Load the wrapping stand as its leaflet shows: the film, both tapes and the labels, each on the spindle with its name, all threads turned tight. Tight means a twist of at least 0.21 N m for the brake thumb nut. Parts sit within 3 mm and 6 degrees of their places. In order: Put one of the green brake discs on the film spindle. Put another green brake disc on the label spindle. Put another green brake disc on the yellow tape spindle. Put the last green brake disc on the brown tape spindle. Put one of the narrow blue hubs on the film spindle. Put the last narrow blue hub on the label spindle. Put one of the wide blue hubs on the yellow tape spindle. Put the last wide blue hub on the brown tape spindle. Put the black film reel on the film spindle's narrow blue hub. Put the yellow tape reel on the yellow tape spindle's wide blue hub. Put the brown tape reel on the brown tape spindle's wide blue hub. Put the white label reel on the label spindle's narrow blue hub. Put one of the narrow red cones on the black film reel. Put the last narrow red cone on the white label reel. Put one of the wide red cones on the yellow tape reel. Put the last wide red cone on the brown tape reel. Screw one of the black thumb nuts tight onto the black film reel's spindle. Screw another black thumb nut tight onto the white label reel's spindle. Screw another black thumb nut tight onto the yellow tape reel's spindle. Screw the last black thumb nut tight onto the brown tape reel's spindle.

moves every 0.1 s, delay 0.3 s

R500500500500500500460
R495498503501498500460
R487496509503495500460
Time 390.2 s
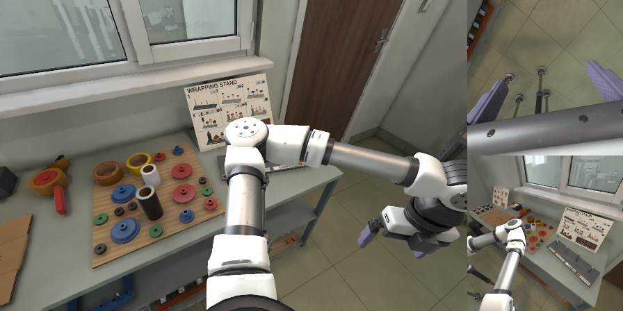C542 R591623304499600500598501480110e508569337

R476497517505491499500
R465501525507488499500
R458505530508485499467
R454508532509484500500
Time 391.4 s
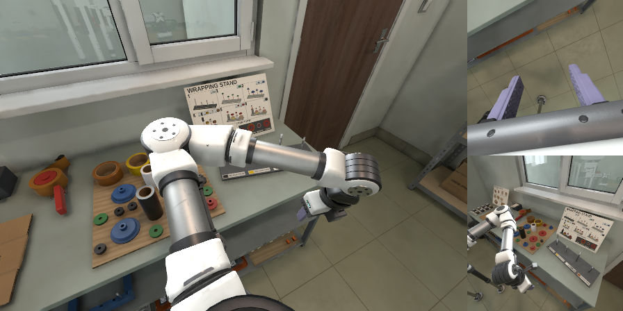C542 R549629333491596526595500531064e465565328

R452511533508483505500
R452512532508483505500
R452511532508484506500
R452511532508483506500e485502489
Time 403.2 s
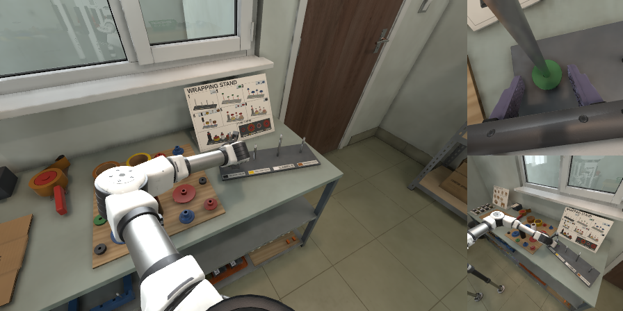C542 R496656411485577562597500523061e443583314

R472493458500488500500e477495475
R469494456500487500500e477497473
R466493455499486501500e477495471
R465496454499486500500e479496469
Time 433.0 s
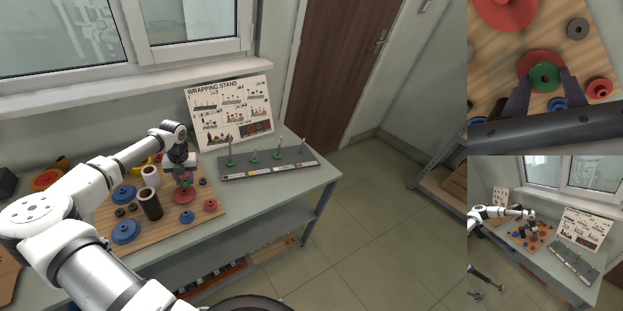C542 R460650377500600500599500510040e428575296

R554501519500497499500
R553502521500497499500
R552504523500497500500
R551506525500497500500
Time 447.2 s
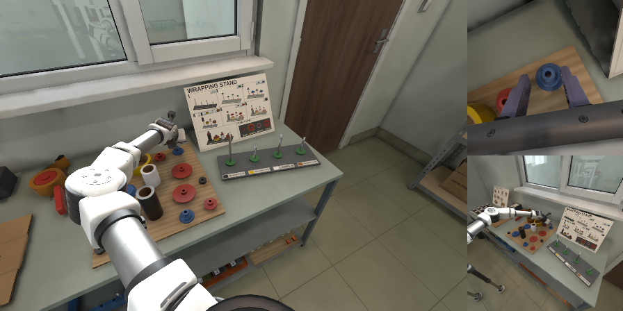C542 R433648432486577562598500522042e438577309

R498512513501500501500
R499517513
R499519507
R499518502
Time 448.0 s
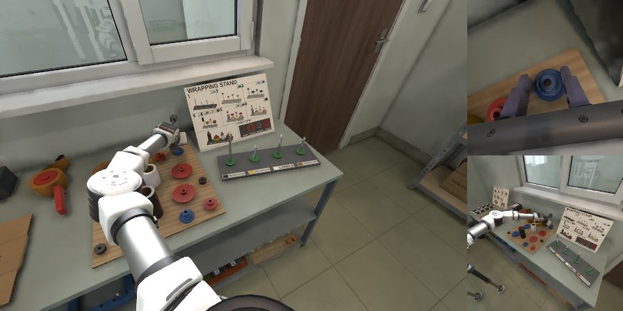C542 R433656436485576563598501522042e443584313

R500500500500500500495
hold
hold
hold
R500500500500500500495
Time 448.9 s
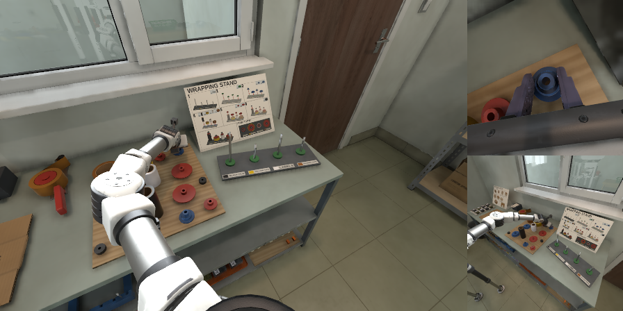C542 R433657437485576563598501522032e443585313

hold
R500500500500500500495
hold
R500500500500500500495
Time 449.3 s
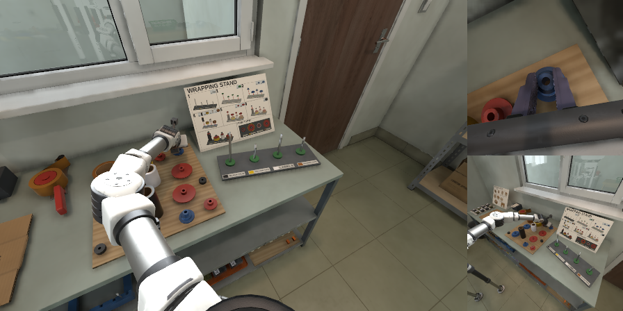C542 R433657437485576563598501522022e443585313

hold
R500500500500500500495
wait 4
R499500500
hold
R499500501
hold
R500500500
hold
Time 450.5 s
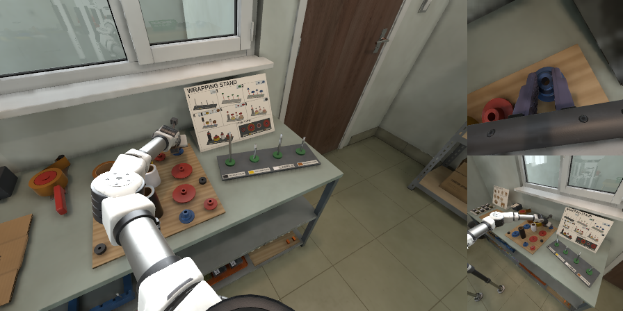C542 R433657437485576563598501522020e443585313

R500494500
R502485500
R508478498
R517478494
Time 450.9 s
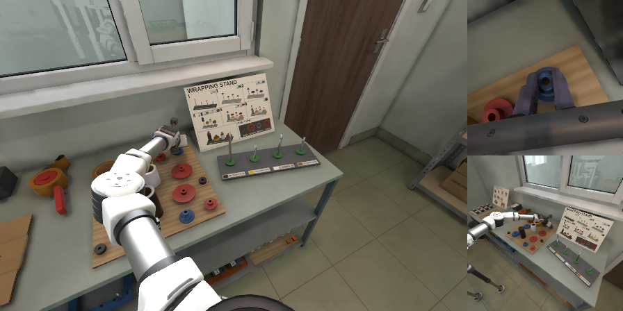C542 R432657437485576563598501522020e443584313

R528477491
R536471489
R541465487499500499500
R542463486
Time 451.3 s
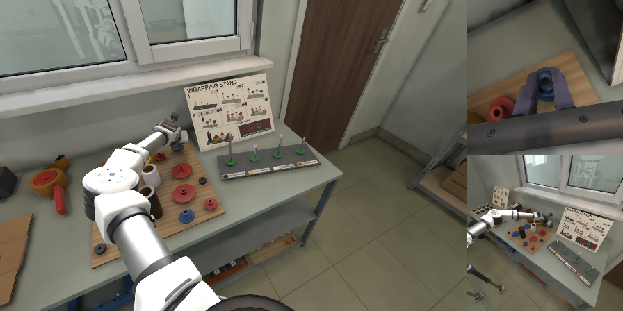C542 R437649435485576563597501522020e440577311

R542462487
R541461487
R542461487
R542462487
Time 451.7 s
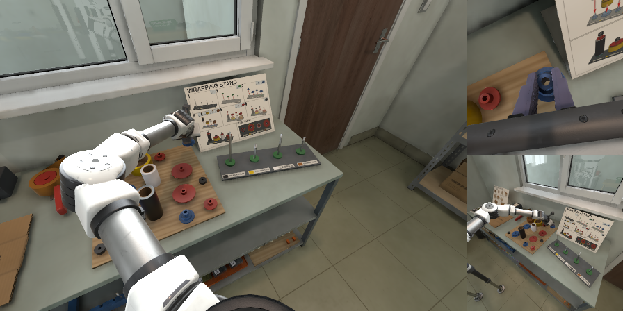C542 R453636430485576563597500523020e440564309

R543463487
R543465486e507483500
R545469486e506491502
R547474485e506500506
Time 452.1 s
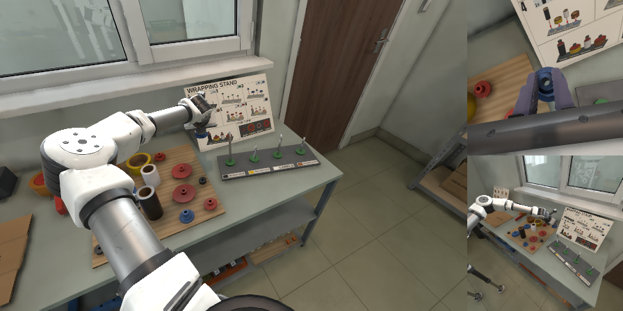C542 R469620425485576563597500523020e443552308

R544481487e506505508
R536491489
R523498493
R512500496
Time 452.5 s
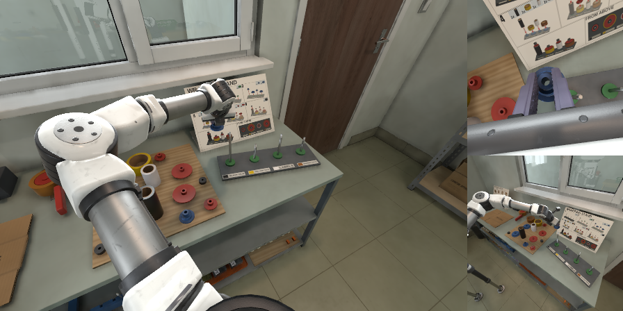C542 R487608419485576563597500523020e445550310

hold
hold
hold
R498509501
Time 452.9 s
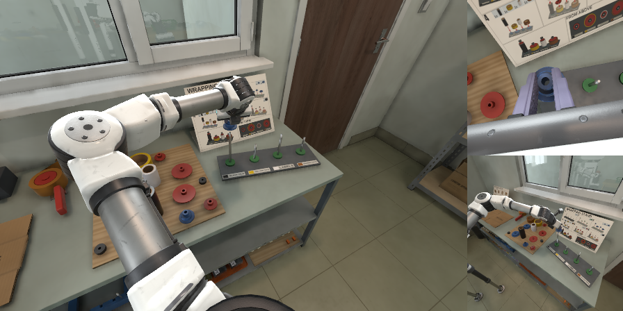C542 R496607417485576563597500523020e447550311

R497517501
R498521501
R499519500
R500517500500501500500
R500518500
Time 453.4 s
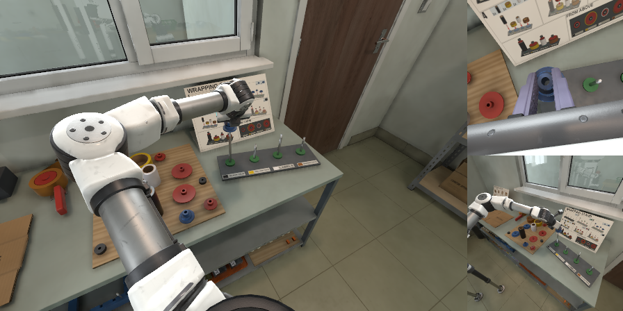C542 R495611417485576563597500523020e446553312

R500523500
R500529500
R499537501
R499541501
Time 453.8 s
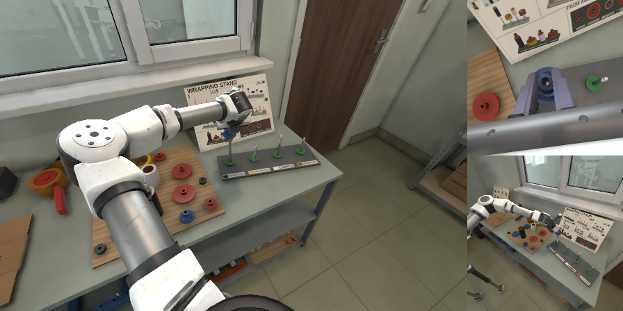C542 R495618417486576563598500522020e446556313

R498545502
R498545502
R498542502500499500500
R498541502
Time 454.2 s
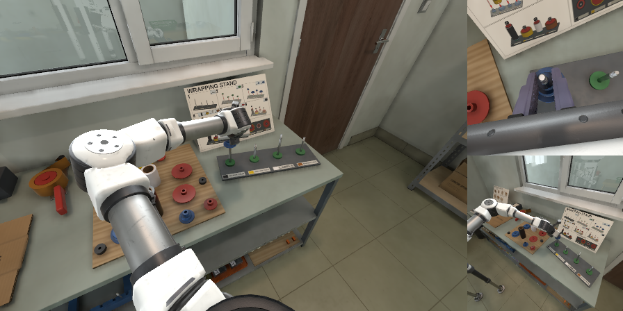C542 R495633417486576563598500522020e446564315

R498533502
R497523502500500500519
R497512502
hold
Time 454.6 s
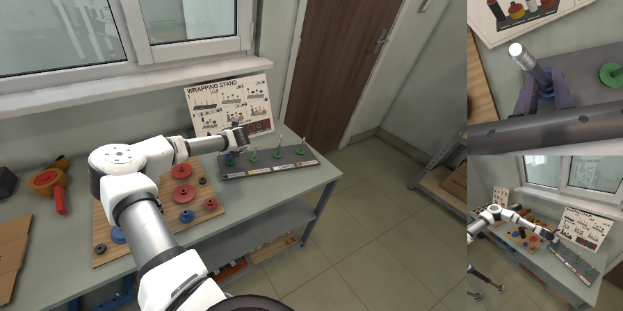C542 R495650417486576563598500522020e447573317

hold
hold
hold
hold
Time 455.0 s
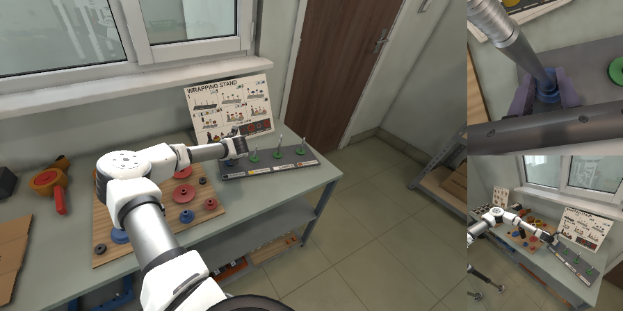C542 R494654417486576563598500522039e447575317

hold
R502492490e495498496
R504485480500500500503
R503481472500501500500
R499484470
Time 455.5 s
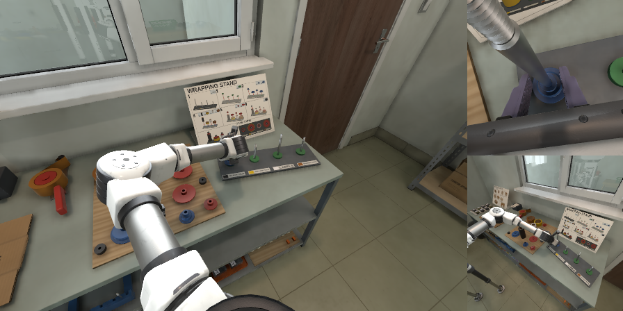C542 R495654417486576563598500522039e447575317

R491488465500503500500
R483491459500505501500
R475493454500507501500
R473495452499507500500
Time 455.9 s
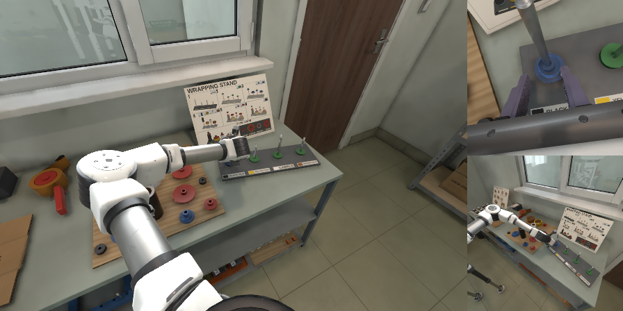C542 R495647406486576563598500521042e440569310

R470497452499507500500
R469499452499507500500
R468501453500507500500
R468502453500507500500
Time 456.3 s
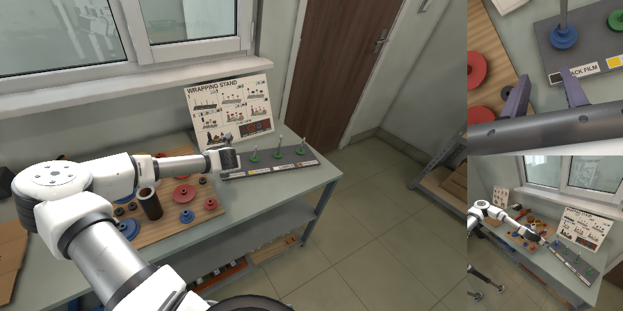C542 R486644387492576564599500512042e427563292

R467504453500507500500
R467505454500507500500
R467507455499506500500e491495437
R469507457499506500500e494501437
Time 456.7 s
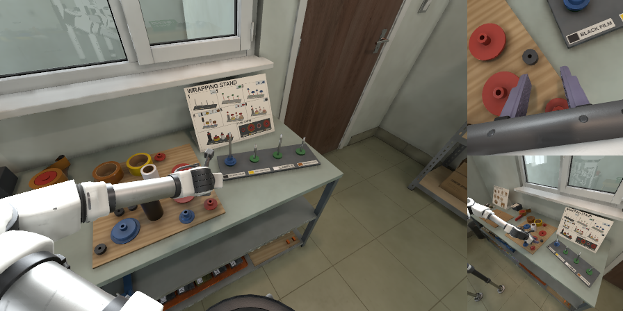C542 R473644368498576565600500503042e419558269

R474508464500505500500e497505446
R480507473500504500500e500505460
R489504486e500504477
R496502495500501500500e500502491
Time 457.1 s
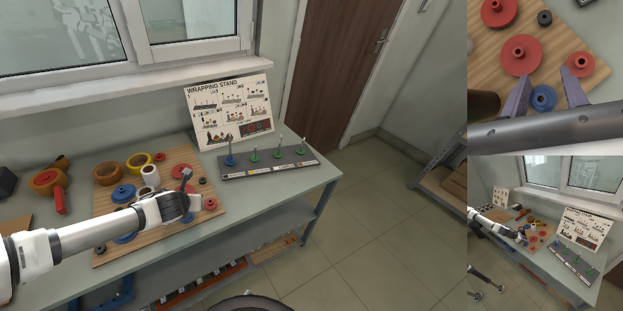C542 R461647350504577564600500494042e416557244

hold
hold
hold
R503504507
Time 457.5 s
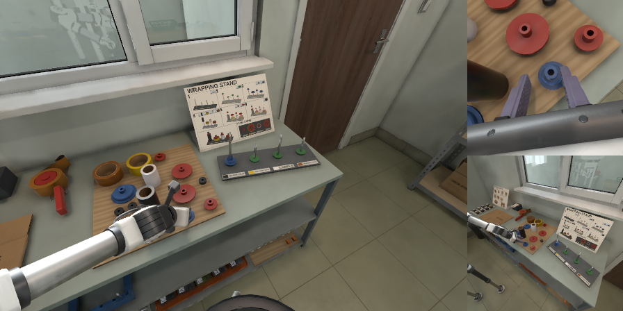C542 R457648345506576564600500491042e416558238

R506508513
R506514513
R503517508
R501517503
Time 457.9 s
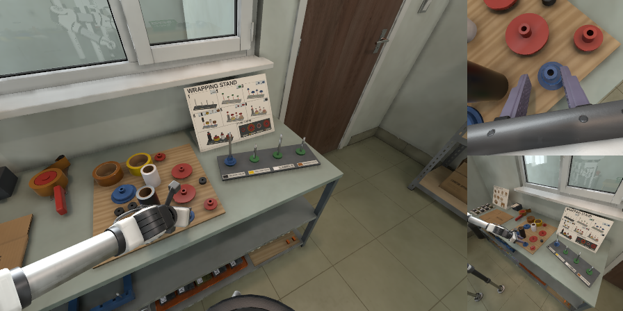C542 R458649347506576564600500491042e416561242

R501515501
R500509500
hold
hold
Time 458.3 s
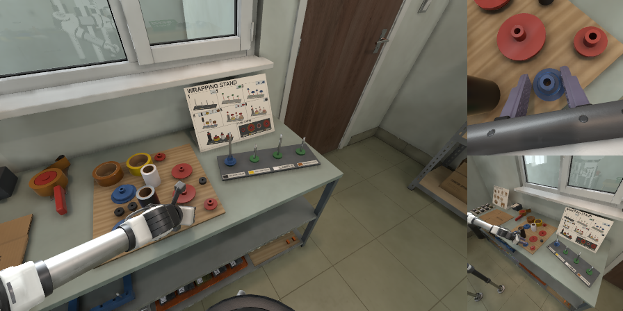C542 R459656350506576564600500491042e414569244

R500500500499500500495
hold
hold
hold
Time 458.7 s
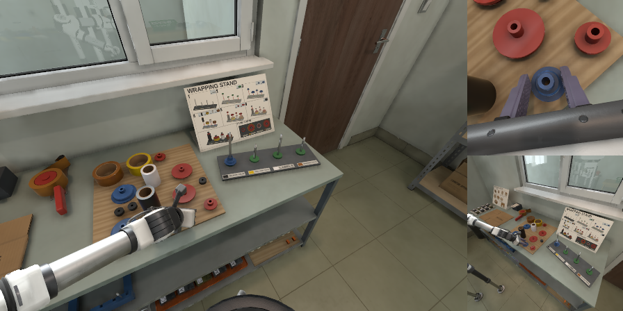C542 R459657350506576564600500491042e414569244

R500500500500500500495
R500500500500500500495
R500500500500500500495
R500500500500500500495
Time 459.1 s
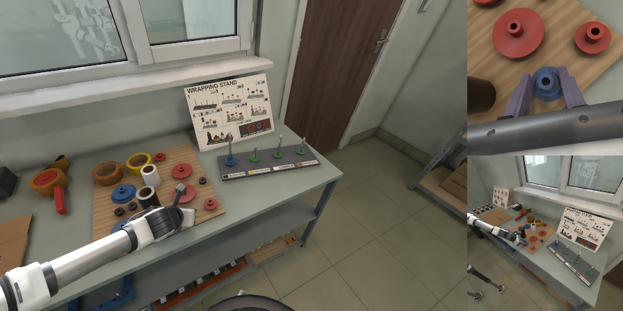C542 R459657350506577564600500491034e414569245

R500500500500500500495
R500500500500500500495
R500500500500500500495
R500500500500500500495
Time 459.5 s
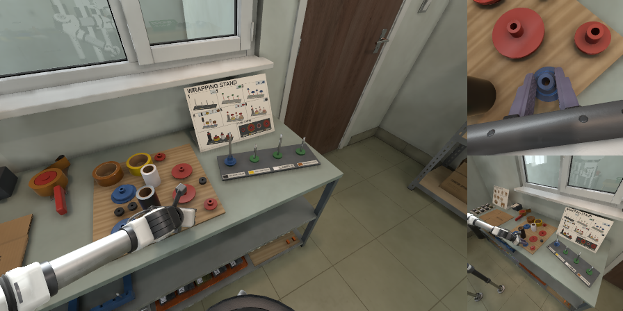C542 R459657350506577564600500491024e414569245

hold
R500500500500500500495
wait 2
R501490501
R503480502
R511476509500499500500
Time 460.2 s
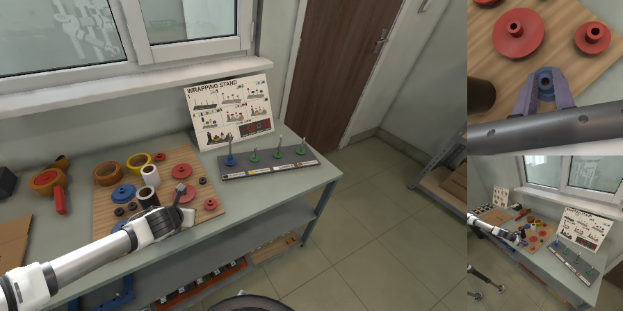C542 R459657350506577564600500491021e414569245

R520480517500498500500
R530480526500497500500
R536477530501496500500
R539476533501496500500
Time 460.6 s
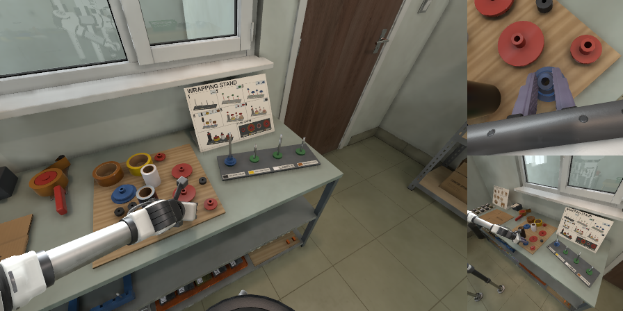C542 R463649353505577564600500492021e415563249

R540477533500496500500
R540478534500496500500
R540478534500496500500
R540480535501496500500
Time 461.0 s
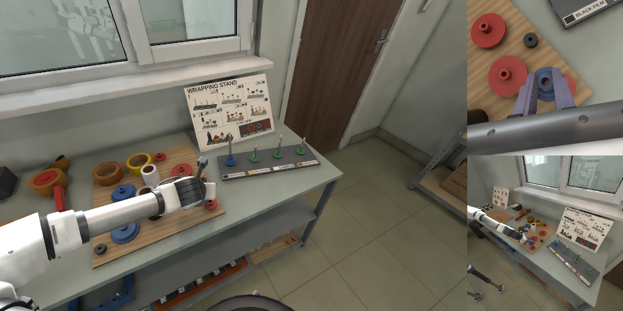C542 R478640366501577564600500498021e418563268

R541481535500496500500
R542482534500496500500e529498550
R542482534500496500500e531499547
R541483535501496499500
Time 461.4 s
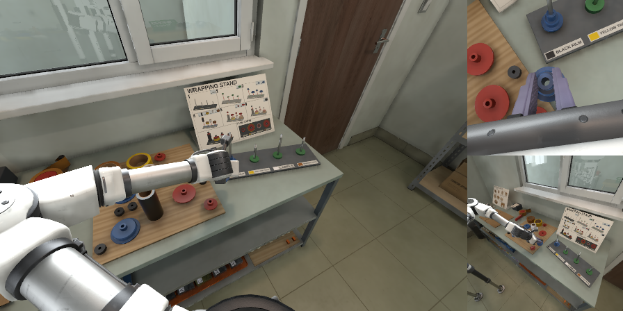C542 R494632380497577564600501504021e426561290

R541484535500496500500
R542485535500496500500
R543486535500497500500
R542488536501497499500
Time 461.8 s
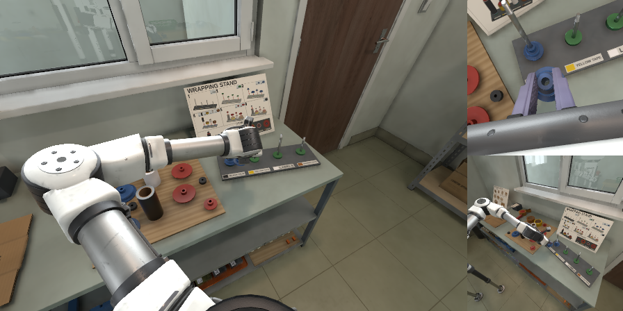C542 R510626394494577564600500509021e440560308

R541490536501496500500
R542492536500496500500
R543494536500496500500
R542496536500496500500
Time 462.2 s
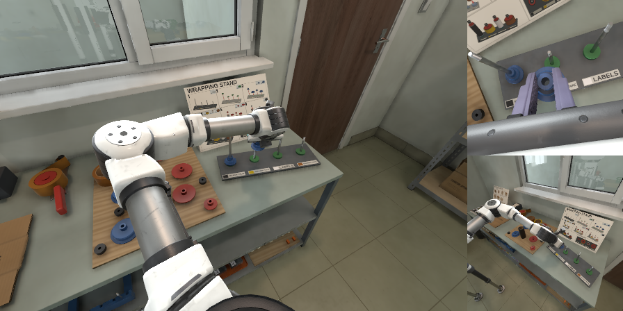C542 R527621409490577563599500514021e458560323

R540499534501496500500
R533501528501497500500
R524502521501498500500
R513502512
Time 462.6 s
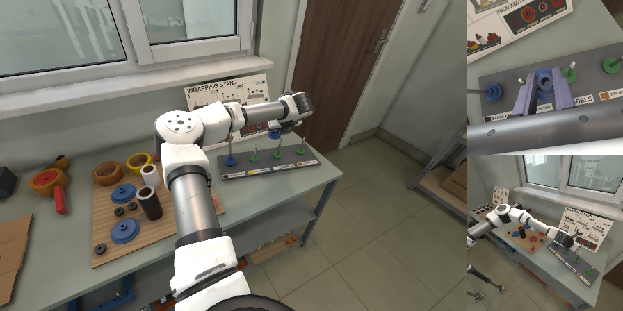C542 R543619423486577562598501520021e479563333

hold
hold
hold
hold
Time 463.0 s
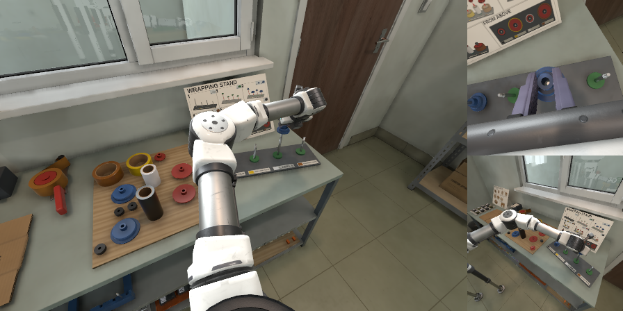C542 R550620429485577563598501522021e489565335

R498507503
R497514505500500499500
R497518504
R499517501e498512501
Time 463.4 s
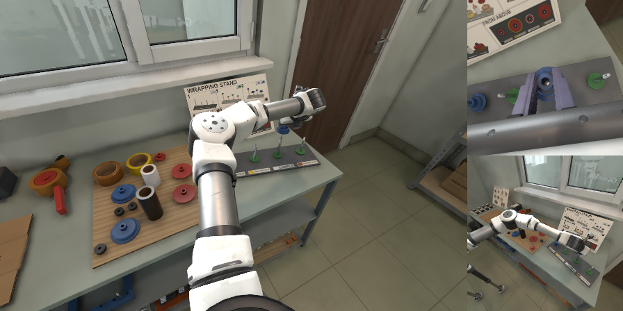C542 R550620429485576563598501522021e489565335

R500516500
R500521499
R500531499
R501543499
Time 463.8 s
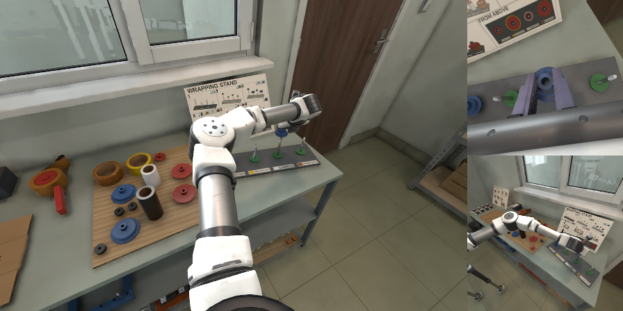C542 R549625431486576564598499522021e489569336

R501557498
R500558502
R498538502
R499536502
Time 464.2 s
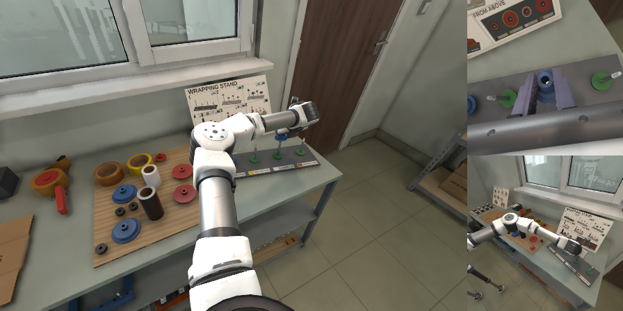C542 R550637429486577563598500522021e489574336

R499532503
R498522502500499500518
R498510502
hold
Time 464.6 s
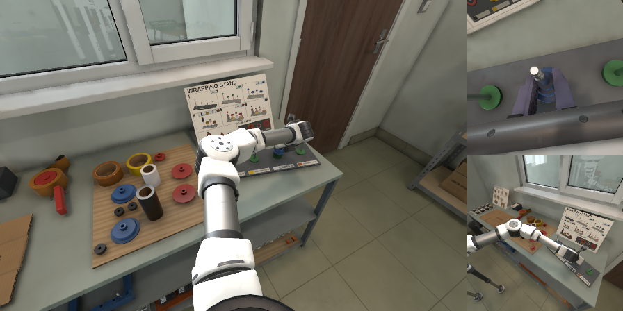C542 R550652429486577562598500522021e491582337

hold
hold
hold
hold
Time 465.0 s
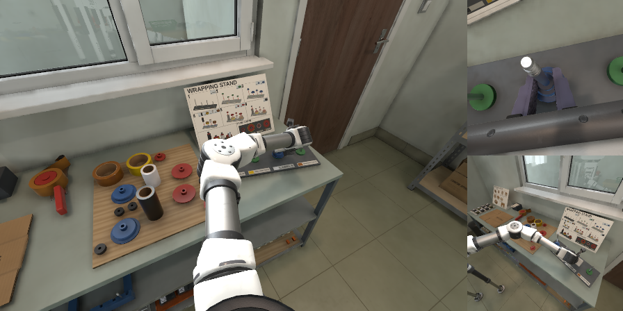C542 R549654430486577563597500522037e492583337

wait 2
R502492490
R504484480500500500503
R503479474
R497481475
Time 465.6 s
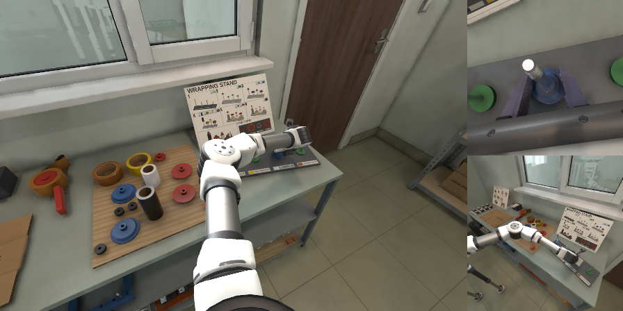C542 R549654430486577562597500523039e491583337

R483482479e473486494
R468483482e462489490
R455483483
R448483483500499501500
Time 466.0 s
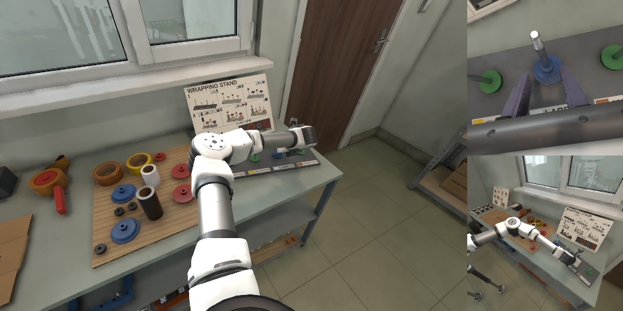C542 R549647420486577563597500522042e483576335

R445485483
R444486484
R443488484499499500500
R443488484
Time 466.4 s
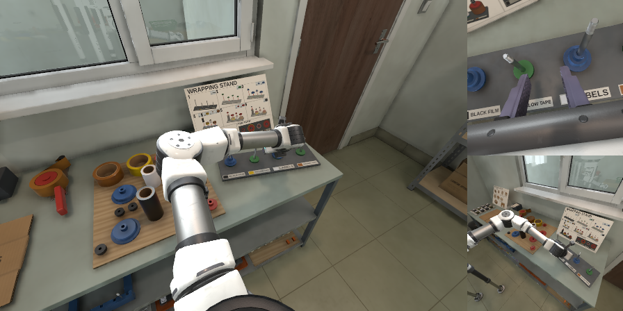C542 R532640413485576563597500523042e464571328

R444489484500499500500
R444490484
R443492484500499500500
R443492484e466492460
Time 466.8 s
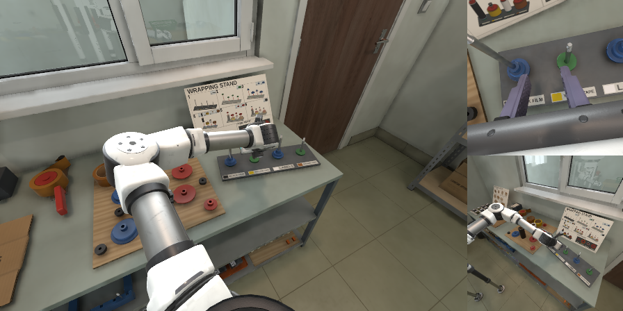C542 R509635406485577562597500524042e447565316

R443493483500499500500e469494459
R443494483e472493458
R443495484500499501500e475494459
R443497484e479494460
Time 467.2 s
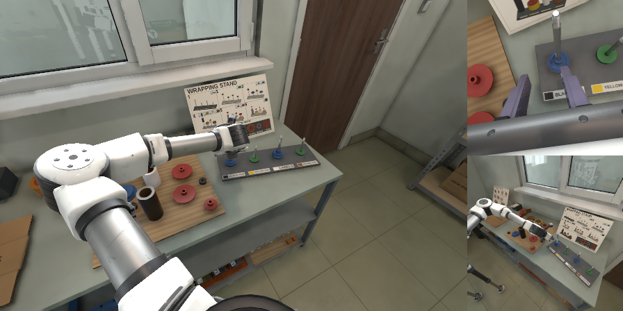C542 R487631399484577562597500525042e433561300

R443499484500499500500e482496461
R442500484500499500500e484495460
R443501483500499500500e486498461
R443503483500499500500
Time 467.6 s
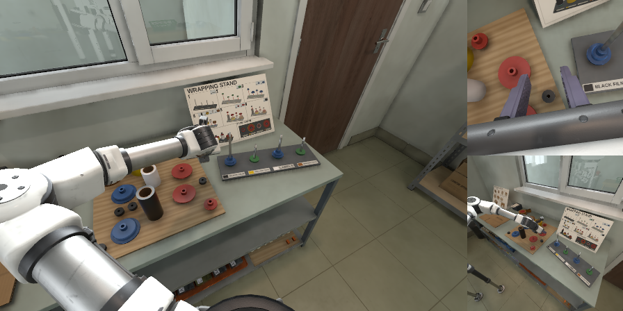C542 R464629393483577562597500526042e424558283

R443505483
R443507483500499500500
R444509482500499500500
R444512482500498500500
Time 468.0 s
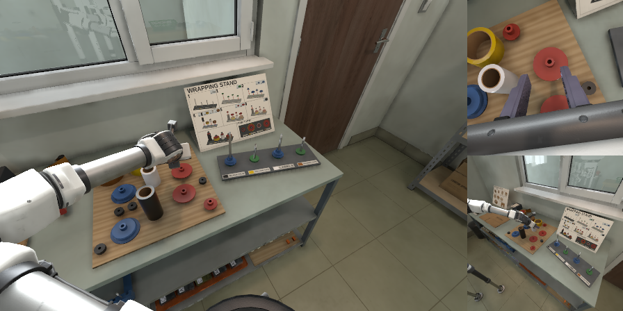C542 R441630386483577562596500527042e419558268

R445516482
R447519483
R450524482
R453526483500499501500
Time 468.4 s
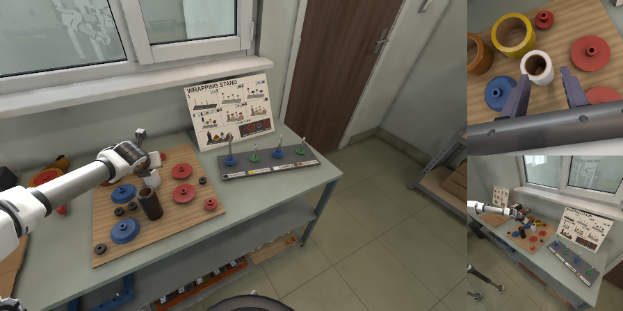C542 R419634379482577561596500529042e416559257

R462525485
R474521489500499500500
R486512494
hold
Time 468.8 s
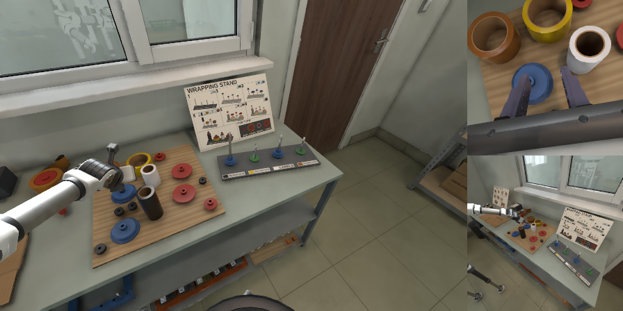C542 R399644371481577561596500530042e415565252

hold
hold
R498504508
R497509515
